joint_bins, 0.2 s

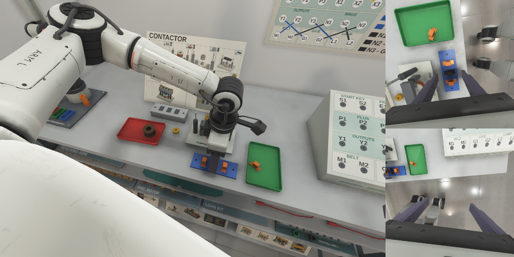R joints 121 64 -100 123 -69 98 -121, 350 -267 254, 0 0 -100, 0 -100 0, 128. L joints 96 30 -111 106 -91 71 -2, 420 111 53, 0 0 -100, -98 -22 0, 74. Torso joints 345. Base. Head 29 49. Camera 138 38 531, 57 32 -76, 49 -87 0

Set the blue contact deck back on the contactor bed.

128 128 128 128 128 128 128 255 121 126 125 124 122 123 128 146 128 128 128 128 128 128
